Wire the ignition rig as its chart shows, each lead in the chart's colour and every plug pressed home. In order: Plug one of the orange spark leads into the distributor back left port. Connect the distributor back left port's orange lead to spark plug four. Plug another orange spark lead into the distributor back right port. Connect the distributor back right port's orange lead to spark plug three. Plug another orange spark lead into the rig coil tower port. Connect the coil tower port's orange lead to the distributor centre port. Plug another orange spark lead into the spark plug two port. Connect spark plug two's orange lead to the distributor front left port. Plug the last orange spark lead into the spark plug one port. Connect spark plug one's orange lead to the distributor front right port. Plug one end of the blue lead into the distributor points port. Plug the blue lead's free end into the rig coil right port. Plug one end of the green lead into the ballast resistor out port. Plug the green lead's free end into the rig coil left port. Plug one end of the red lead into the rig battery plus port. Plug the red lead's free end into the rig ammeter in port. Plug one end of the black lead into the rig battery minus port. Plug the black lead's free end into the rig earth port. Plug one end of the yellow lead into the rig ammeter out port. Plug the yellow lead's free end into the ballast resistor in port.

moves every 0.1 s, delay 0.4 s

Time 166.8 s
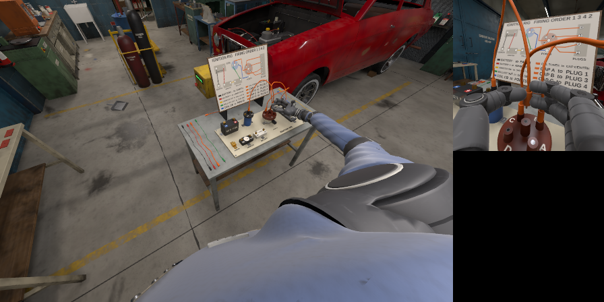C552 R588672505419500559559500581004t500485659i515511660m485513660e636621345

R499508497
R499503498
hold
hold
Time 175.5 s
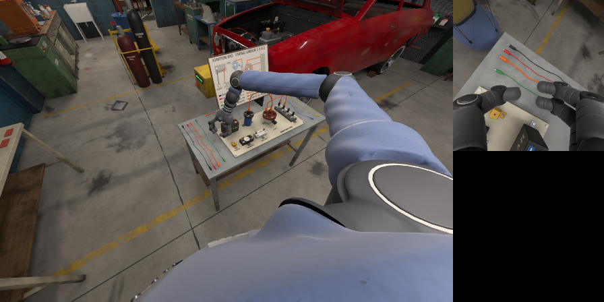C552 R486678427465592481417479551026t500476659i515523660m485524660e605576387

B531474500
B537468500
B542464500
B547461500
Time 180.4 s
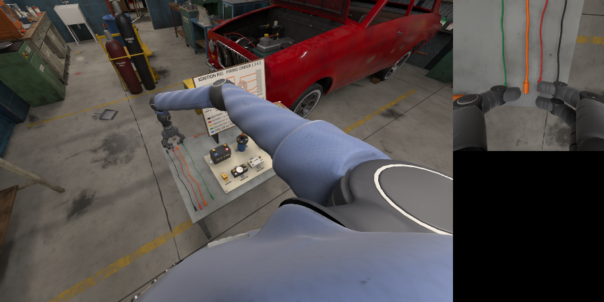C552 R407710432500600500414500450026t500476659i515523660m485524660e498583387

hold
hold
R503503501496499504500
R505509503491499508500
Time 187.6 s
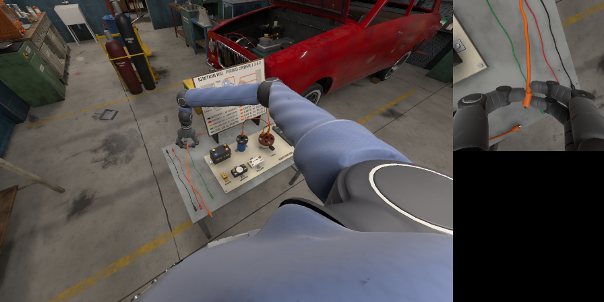C552 R436698417484599496401485501006t500484658i515511660m485513660e551587397

R549486478493518507500
R549487481492517507500
R552489482491516508500
R554490484491514509500e573491466
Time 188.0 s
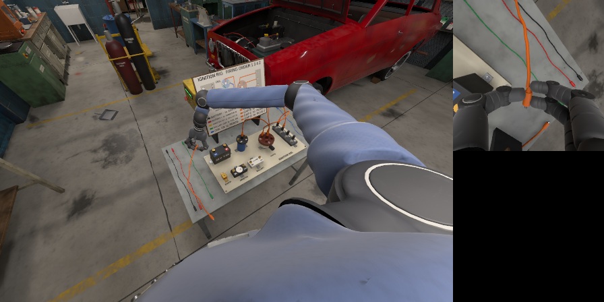C552 R453690407474596496408476532006t500484658i515511660m485513660e579588393

R556491487490513509500
R557492489489512510500
R557494492489510511500
R558495495489509512500
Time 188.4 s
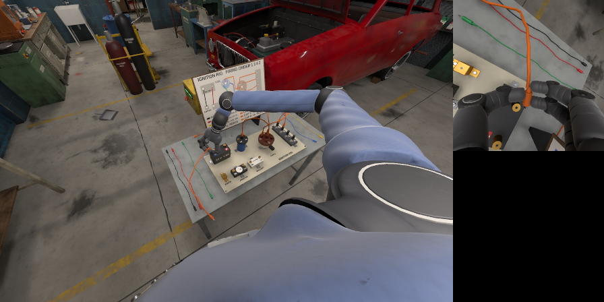C552 R472685399463593494422472556006t500484658i515511660m485513660e608588383

R559497497489508513500
R560498500489507513500
R561499503489506514500
R560499506490505515500
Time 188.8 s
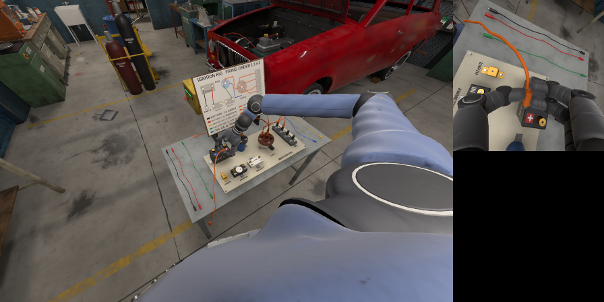C552 R495682394450586490437472573006t500484658i515511660m485513660e636583366

R559500510490504515500
R559500513491504515500e517485481
R558501516492503515500
R558501519492503515500
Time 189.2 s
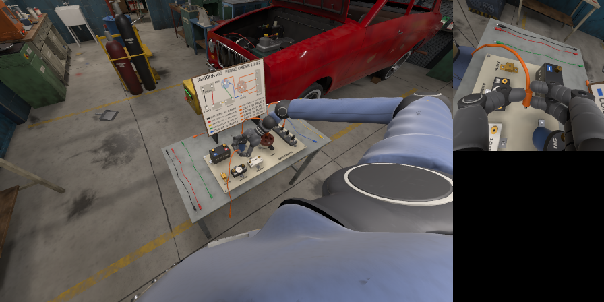C552 R518681394434574484450474583006t500484658i515511660m485513660e656574349

R557502523492503514500
R555501527493504514500
R552500530493505513500
R551500531493505512500
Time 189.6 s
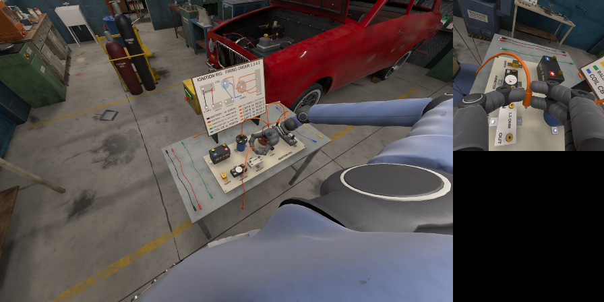C552 R542681400420556479460476589006t500484658i515511660m485513660e664567339

R545498530494506511500
R540497530494507509500
R534497527495507508500
R531496526495507507500
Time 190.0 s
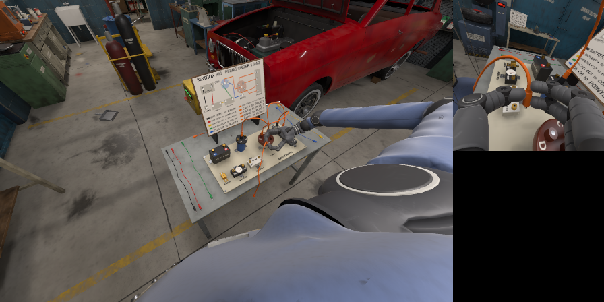C552 R564681411410537479470479593006t500484658i515511660m485513660e664570338

R528496524496508506500
R528496525496509506500
R532496528495510507500
R535495532494512508500
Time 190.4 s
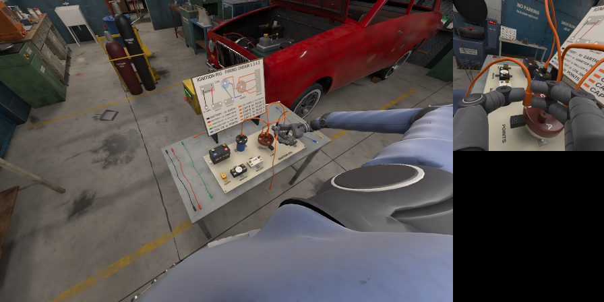C552 R581680424404523484480483597006t500484658i515511660m485513660e662577338

R536495535494513508500e486542497
R536496535494514508500e483542499
R530498529495513507500e481537503
R523500523496512506500
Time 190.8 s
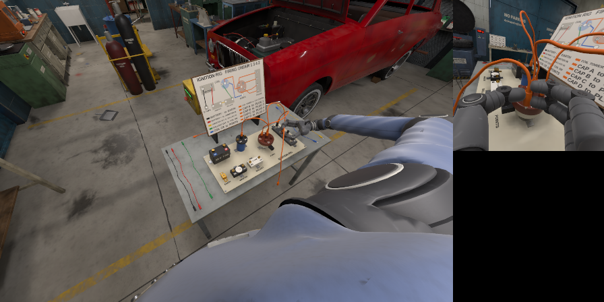C552 R594678436401514494492488599006t500484658i515511660m485513660e661587337

R515503516498509504500
R509506510499506503500
R503504505499503502500
hold
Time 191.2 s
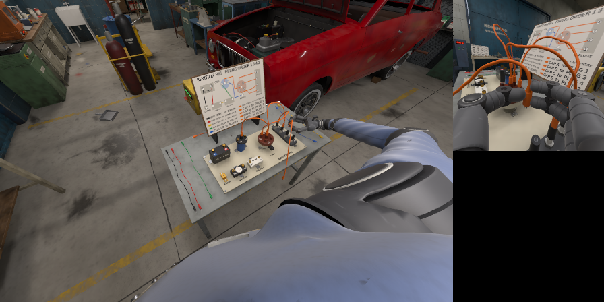C552 R609677451401505510510497599006t500484658i515511660m485513660e656600336

hold
hold
hold
hold
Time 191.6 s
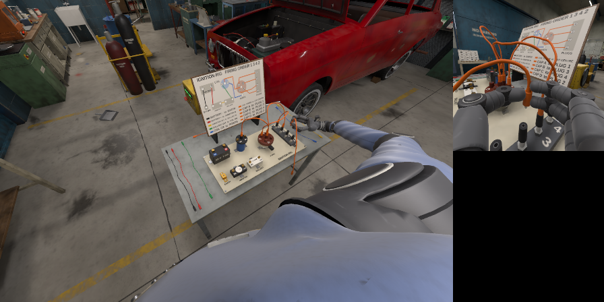C552 R614679457402500519519500598006t500484658i515511660m485513660e652607337

hold
hold
hold
hold
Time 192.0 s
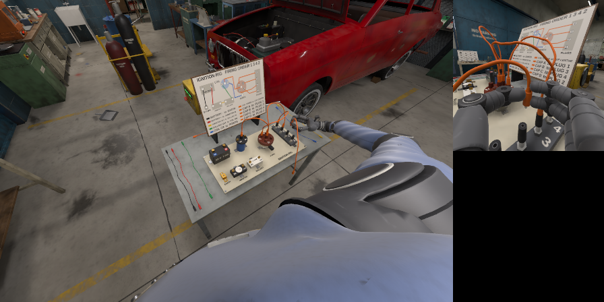C552 R614679457402500519519500598006t500484658i515511660m485513660e652607337

hold
hold
hold
hold
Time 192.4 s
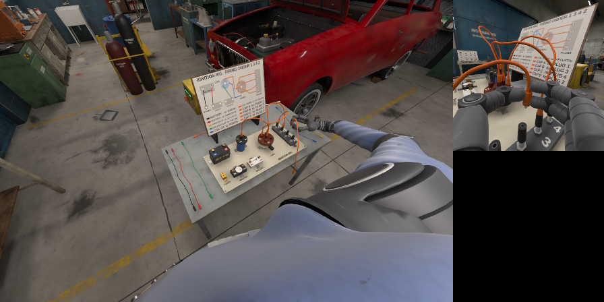C552 R614679457402500519519500598005t500484658i515511660m485513660e652607337

R499504495504500500500
R498510492508500501500
R497514492508500501500
R498514494506501501500
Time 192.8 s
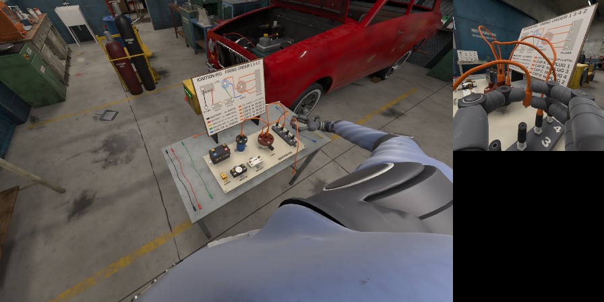C552 R614679457402500519519500598006t500484658i515511660m485513660e652607337

R499512496
R499509497501500500500
R499504498
hold
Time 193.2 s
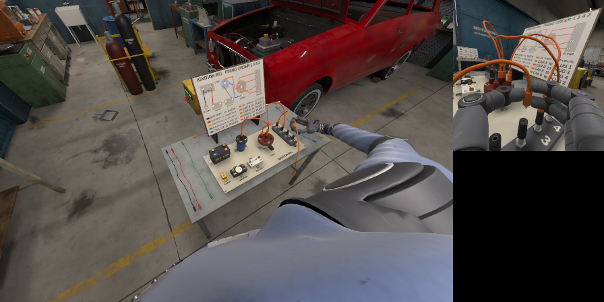C552 R613683456402498519519492598006t500484658i515511660m485513660e649611337

hold
hold
hold
hold
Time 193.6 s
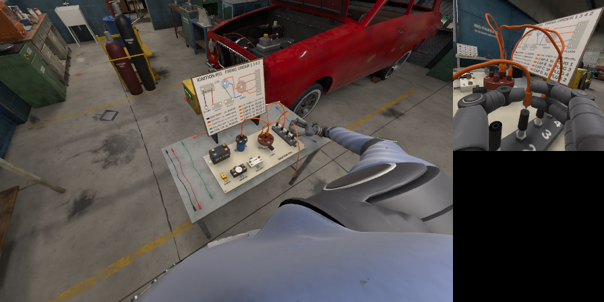C552 R613688455402497519519489598005t500484658i515511660m485513660e646615339

hold
hold
hold
hold
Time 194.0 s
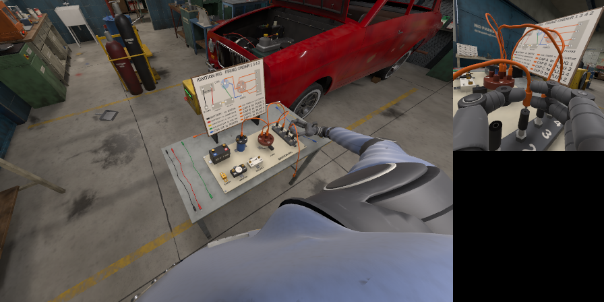C552 R613688455402497519519489598005t500484658i515511660m485513660e646615339

hold
R501499497
R501501497
R499502498499500500500
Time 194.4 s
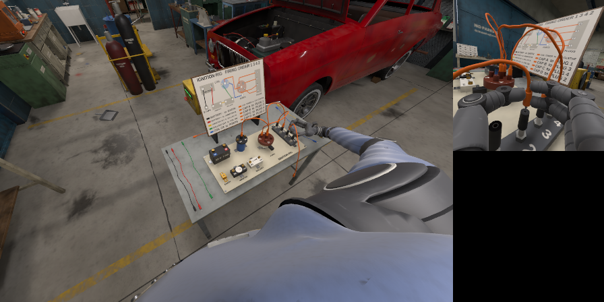C552 R613688455402497519519489598005t500484657i515511660m485513660e646615339

R496502499
R495501499
R496500498
R497499498
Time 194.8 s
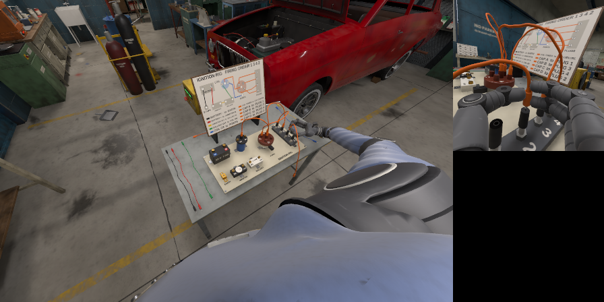C552 R614689455402497519519489598005t500484657i515511660m485513661e645615339

R498500497
R499502497
R499503497
R499504497
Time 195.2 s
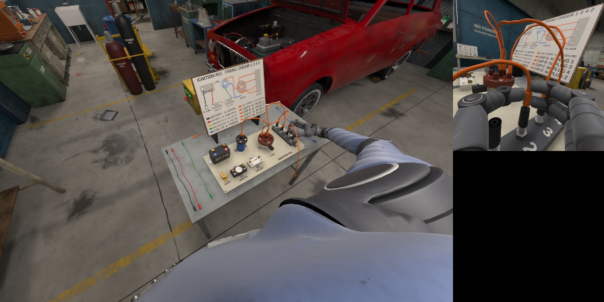C552 R613690456402497519519490598005t500484658i515511660m485513661e644616340

R499505497
R498505498
R497505498
R499505497
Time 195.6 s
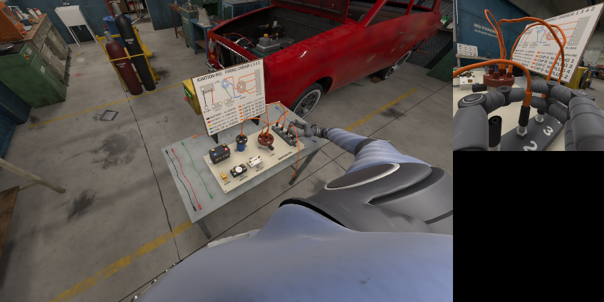C552 R613691456402497519519490598006t500484657i515511660m485513660e643617341

R502502497
R501502496
R499502497
hold
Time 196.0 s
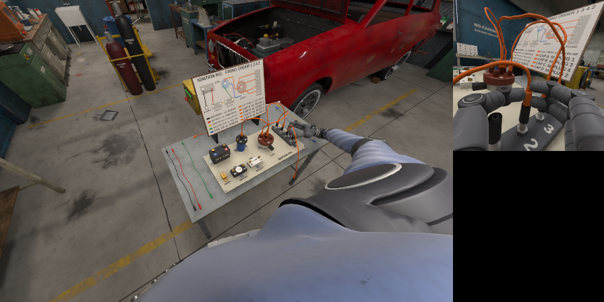C552 R613693456402498519519490598005t500484657i515511660m485513661e641618343

hold
hold
hold
hold
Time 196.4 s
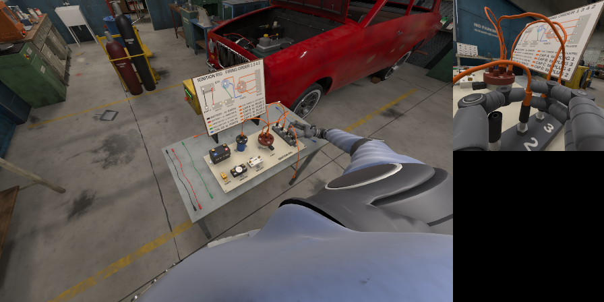C552 R614693456402498519519490598005t500484658i515511660m485513661e641618343

hold
hold
hold
R499499497
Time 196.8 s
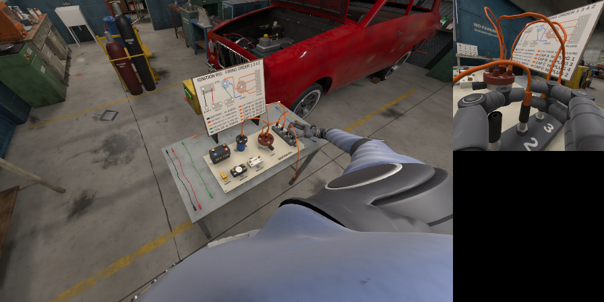C552 R613693456402498519519490598005t500484658i515511660m485513661e640618343

R499496497
hold
hold
hold
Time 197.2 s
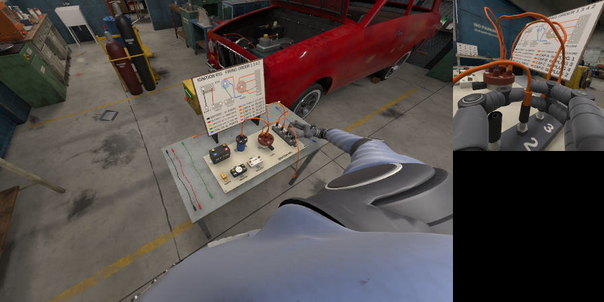C552 R613693456402498519519490598005t500484658i515511660m485513661e641618343

hold
hold
Rt500514492i500487493m500486492
R500496496t500507495i500495496m500494495
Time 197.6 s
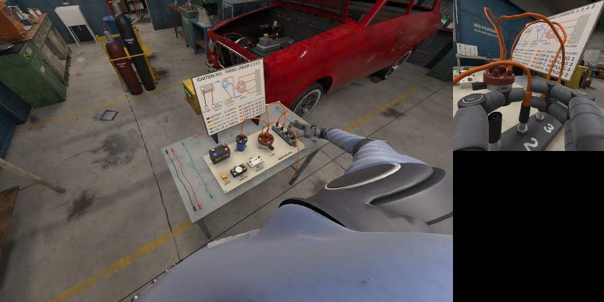C552 R613693456402498519519491598005t500484658i515511660m485513661e642617341

Rt500497499i500506499m500505498
Rt500491501i500511500m500510499
Rt500491501i500512500m500510500
Rt500493502i500508501m500507501
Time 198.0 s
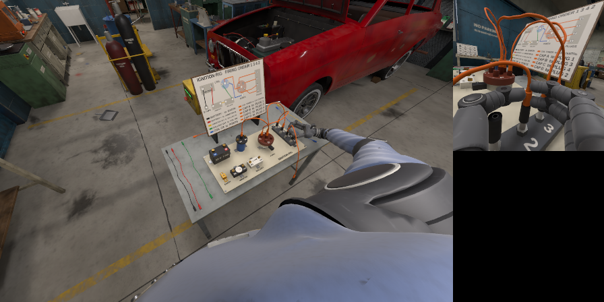C552 R613693456402498519519490598005t500484658i515511660m485513661e642617341

Rt500498501i500503501m500502501
hold
Rt500501500
hold
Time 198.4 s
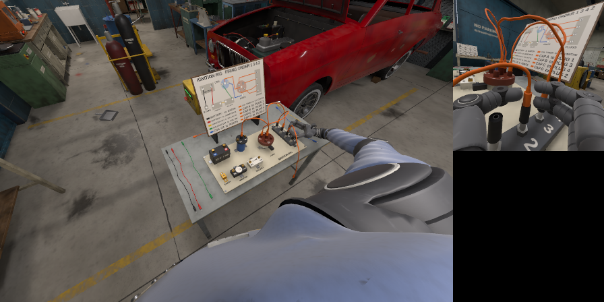C552 R613692455402497519519490598021t500477658i515521660m485521659e642617341

hold
hold
hold
hold
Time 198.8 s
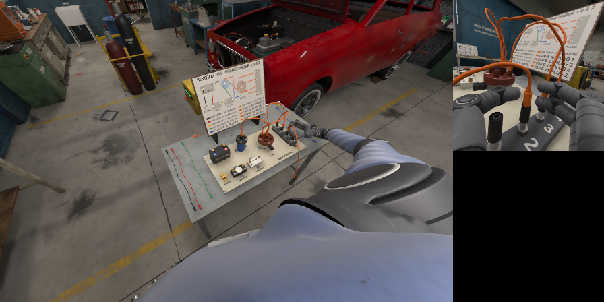C552 R613692455402497519519490598026t500475659i515524660m485523660e642617341

R503496496
R512491494
R523486490500500497500
R530486482499500491500
R531488474498500485500
R525497469497500480500
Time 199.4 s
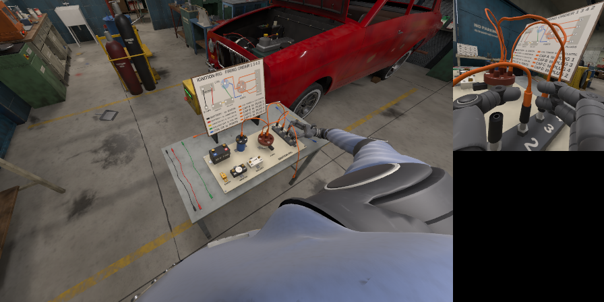C552 R614692455402497519519490598026t500475659i515524661m485523660e642617341

R516506466497500478500
R510511469497501481500
R507510474497501486500e514476489
R505509478498501490500
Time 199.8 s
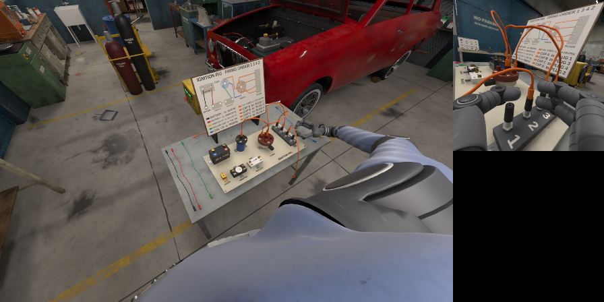C552 R625688449402509519518490598026t500475659i515524661m485523660e654606334

R504507479498500491500
R504507478498500491500
R504506478498501493500
R504506479498502495500
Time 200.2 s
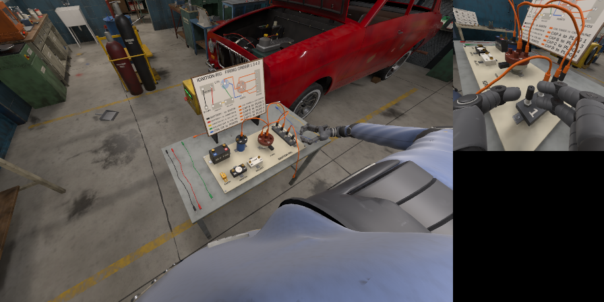C552 R630693438408534519517489598026t500475659i515524661m485523660e667588327

R505507479499502497500
R505506480499502498500
R505506480499503498500
R505505481499503498500
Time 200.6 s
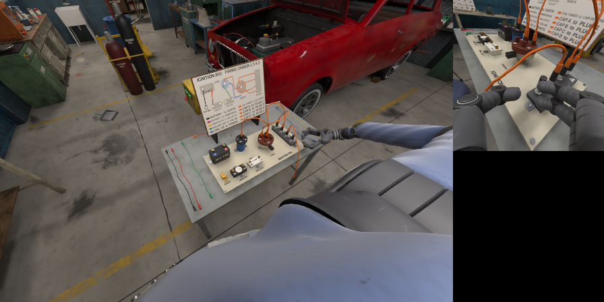C552 R632698431413545519517490598026t500475659i515524661m485523660e671580321

R505507479499503498500
R505508478499504500500
R505510477499505501500
R506510477499506502500
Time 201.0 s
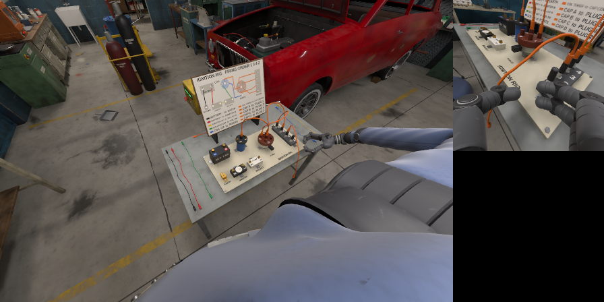C552 R634702424415548521520492598026t500475659i515524661m485523660e674578317

R506510477499506502500
R505516472500509504500
R504524466501515506500
R504530462502520507500
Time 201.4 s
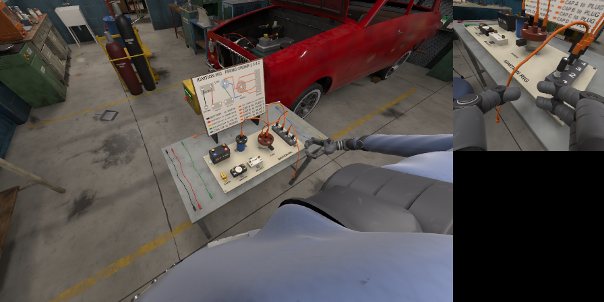C552 R636707416417549525525493597026t500475659i515524661m485523660e677577310

R501531465503522508500
R498531471504521507500
R496532475504521507500
R495532477505521506500
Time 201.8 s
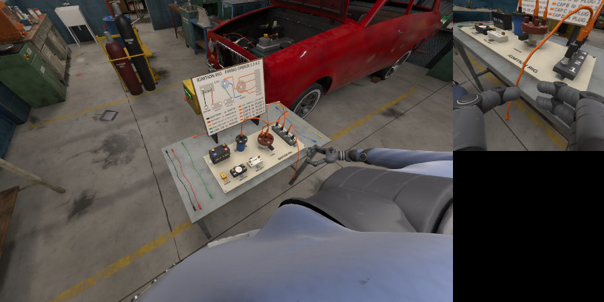C552 R638714406418545536538495592026t500475659i515524661m485523660e680585295

R494532477505521506500
R494531478506521506500e465558448
R494533478507521506500
R494536478507521506500
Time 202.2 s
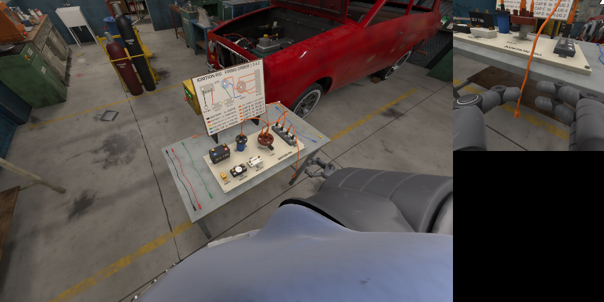C552 R638727396428535560564497577026t500475659i515524661m485523660e676606268

R494535481507520505500
R493533487507518504500
R492529495506514503500
R492523503504509502500
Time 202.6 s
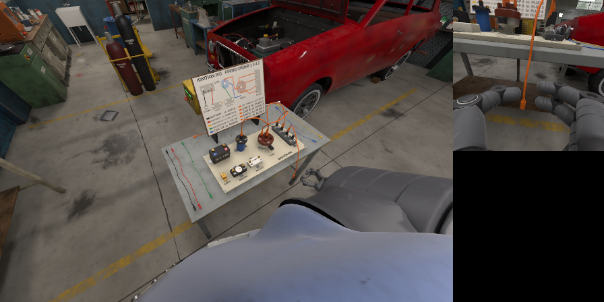C552 R637740387447524581583498555026t500475659i515524661m485523660e663628245

R493515509502505501500
R496508508
hold
R499499499
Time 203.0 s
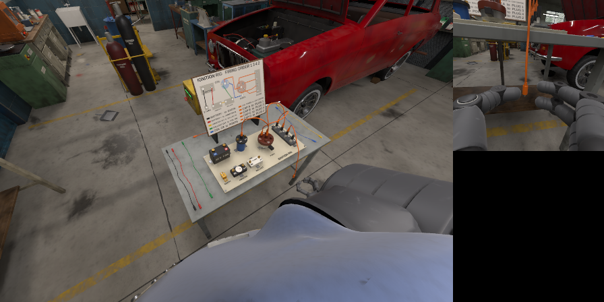C552 R636753383467513593594500533026t500475659i515524661m485523660e643649233

R498498499500501500500
hold
hold
hold
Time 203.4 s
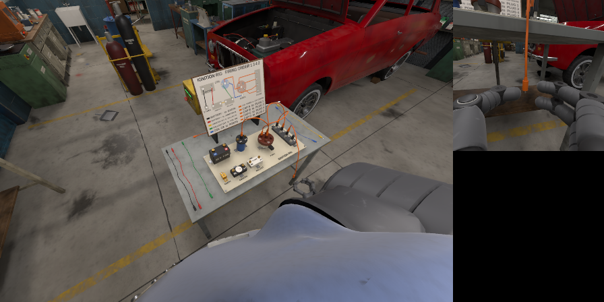C552 R635758385471510595596501529026t500475659i515524661m485523660e637655235

hold
hold
hold
R499499501
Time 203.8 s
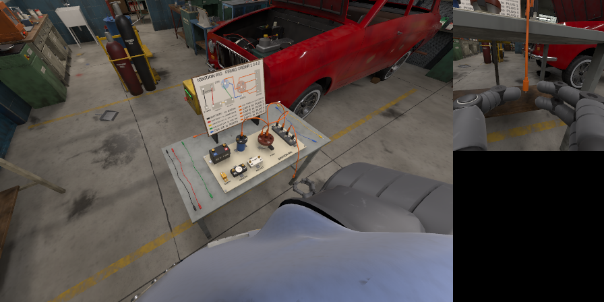C552 R635758385472510595596501529026t500475659i515524661m485523660e637655234

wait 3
R492498513497500499500
R485499527495500499500e508498520
R484500531496500499500e505501525
R489503525497500499500e500504522
